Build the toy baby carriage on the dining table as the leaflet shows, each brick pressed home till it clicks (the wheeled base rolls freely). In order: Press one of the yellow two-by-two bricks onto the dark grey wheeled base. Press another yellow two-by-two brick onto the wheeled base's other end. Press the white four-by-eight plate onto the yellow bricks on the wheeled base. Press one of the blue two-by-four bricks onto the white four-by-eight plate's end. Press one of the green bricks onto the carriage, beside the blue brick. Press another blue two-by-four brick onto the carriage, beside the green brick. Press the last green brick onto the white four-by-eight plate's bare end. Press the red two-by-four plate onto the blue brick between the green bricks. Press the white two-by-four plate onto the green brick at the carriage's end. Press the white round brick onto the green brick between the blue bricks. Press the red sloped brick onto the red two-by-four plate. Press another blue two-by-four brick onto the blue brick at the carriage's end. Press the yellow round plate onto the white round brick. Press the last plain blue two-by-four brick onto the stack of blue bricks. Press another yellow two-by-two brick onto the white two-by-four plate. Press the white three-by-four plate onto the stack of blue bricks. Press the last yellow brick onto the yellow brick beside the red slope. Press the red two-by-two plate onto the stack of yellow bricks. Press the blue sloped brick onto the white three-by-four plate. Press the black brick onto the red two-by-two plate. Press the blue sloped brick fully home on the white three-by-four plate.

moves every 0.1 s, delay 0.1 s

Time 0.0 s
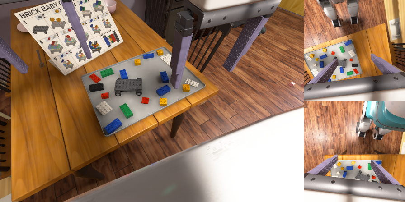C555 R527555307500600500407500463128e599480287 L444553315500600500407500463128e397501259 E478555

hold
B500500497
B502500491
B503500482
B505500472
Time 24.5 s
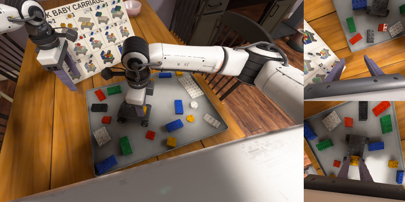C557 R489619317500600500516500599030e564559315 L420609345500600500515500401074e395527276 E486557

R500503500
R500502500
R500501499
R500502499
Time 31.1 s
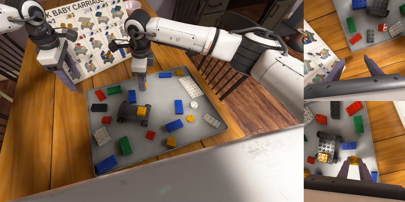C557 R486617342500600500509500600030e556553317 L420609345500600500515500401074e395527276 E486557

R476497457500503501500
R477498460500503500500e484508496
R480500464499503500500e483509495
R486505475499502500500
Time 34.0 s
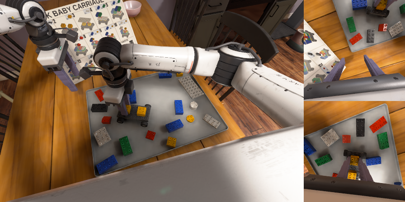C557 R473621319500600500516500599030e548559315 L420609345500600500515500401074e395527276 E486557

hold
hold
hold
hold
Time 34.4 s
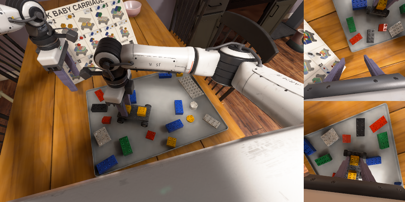C557 R473621319500600500516500599044e548559315 L420609345500600500515500401074e395527276 E486557

hold
R500495500500500500532
R500487500
R505480503500503500500 L500500500501500501500
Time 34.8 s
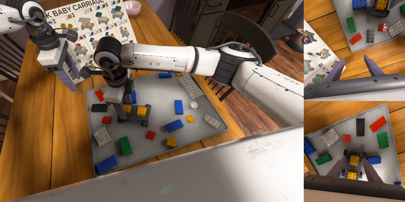C557 R473620319500600500516500599075e548559315 L420609345500600500515500401074e395527276 E486557

R516476509500507500500
R530480515500511500500 L504501500500500500500
R541491521500516500500 L511502499
R548499525500519500500 L522504498
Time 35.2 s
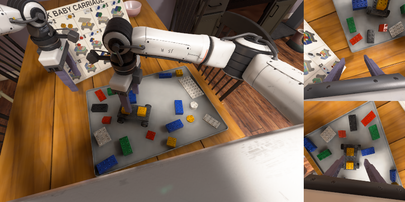C557 R485611326500600500532500595076e559555317 L422610345500600500515500401074e396527276 E486557

R550502525500519500500 L534506497
R549504525500519500500 L543507496
R549508525500519499500 L548508496
R549511525500519499500 L550509496e524501514
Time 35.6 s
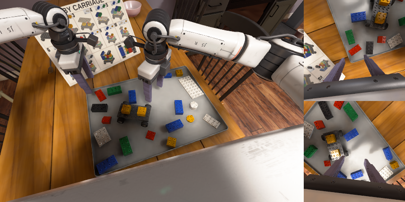C557 R506613337500600500558500581076e578555314 L439613344500600500515500401074e402528281 E486557

R548512525500519500500 L551509496e528501515
R549513525500519500500 L551509495500501500500
R549513525500518500500 L550509495
R547512524500518499500 L548509496
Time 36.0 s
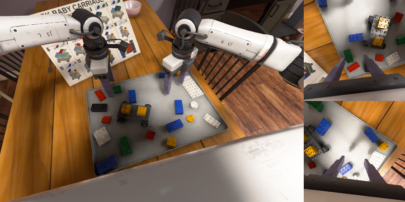C557 R525617346499600500577500564076e589555310 L459616342499600500514500401074e412528285 E486557

R544511523500517499500 L544510496
R537509519500515500500 L534512497
R527507514501511500500 L519514499
R515504508501506499500 L506512500
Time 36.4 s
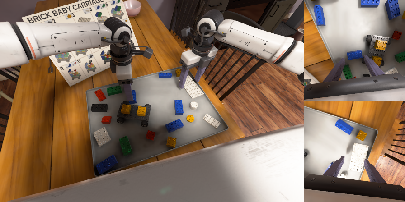C557 R543622355499600500590501544076e598555305 L476621340499600500514500401074e424532289 E486557

R506501503 L501506500
R501500501500500500500
hold
hold
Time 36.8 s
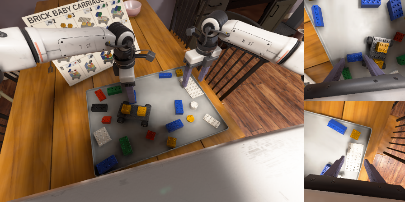C557 R546623356500600500591500541076e600555304 L477623340499600500514500401074e426534290 E486557

R499505500500500500461 L500505500
R499509499 L500511499
R500512499 L500515499
R500511499 L500513500
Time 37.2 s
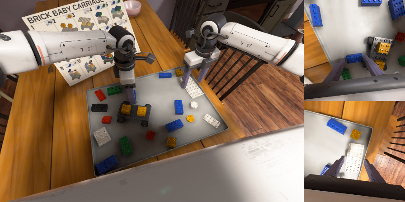C557 R546626356500600500591500541066e599556304 L477627340500600500514500401074e426536289 E486557

R500506500 L500508500
R500502500
hold
L500500500500500500460
L500500500500500500460
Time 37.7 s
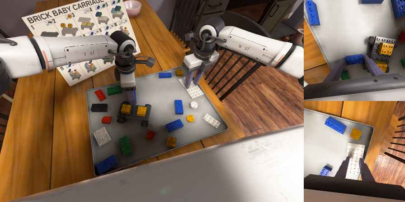C557 R545628356500600500591500541037e599556304 L477629340500600500514500401074e427537290 E486557

L500500500500500500460
L500500500500500500460
L500499500500500500490
R500502500 L500493500500500500490
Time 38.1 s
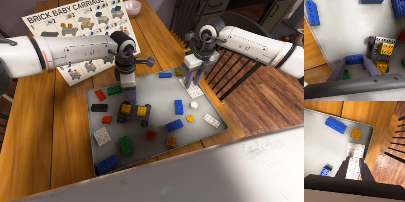C557 R545628356500600500591500541037e599556304 L477629340500600500514500401062e427537290 E486557

R500504500 L500485500500500500490
R500505500 L499476500
R499507500 L497470498
R495507499 L491469488499503500500
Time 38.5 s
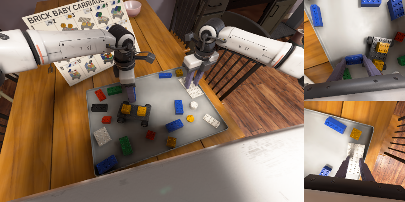C557 R546628357500600500591500541037e599557304 L477623340500600501514501401062e426534290 E486557

R490507498 L483473476499505500500
R487507497 L476483468500506500500
R487506497 L473492462499507500500e458484481
R492501498 L471497460498508500500e461488480
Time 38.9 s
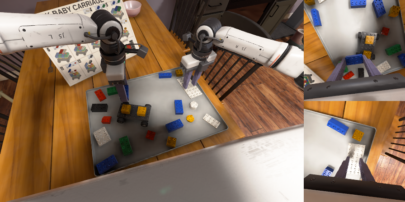C557 R543628356500600500591500541037e597557305 L470611331500600502508502400062e413525286 E486557

R497495498500500500539 L470498460498508500500e461492477
R500488500 L471498459499508500500e463493475
R502484501 L471497459499508500500e466492473
R502489501 L473498462499508501500e469494473
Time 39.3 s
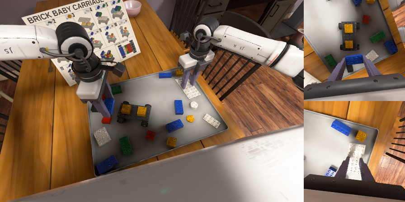C557 R541626355500600500591500541037e597556305 L457610314500600501496501400062e396521275 E486557

L476498466499507501500
L481499474499505500500
L487500483499503500500
L494500492
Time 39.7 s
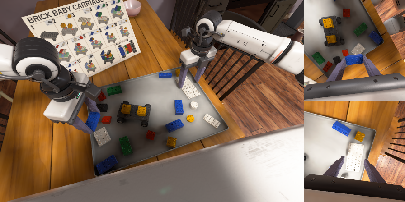C557 R541623356500600500591500541076e597555306 L446609298501600501485501401062e383519263 E486557

hold
hold
L500500500500501500500
hold
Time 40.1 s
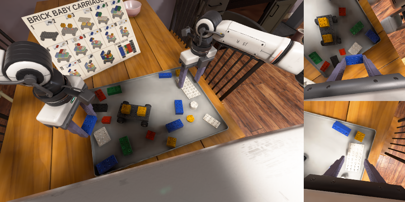C557 R541623356500600500591500541076e597555305 L445609297500600500485500401062e382519263 E486557

hold
R500506499
R500512499
R500517500
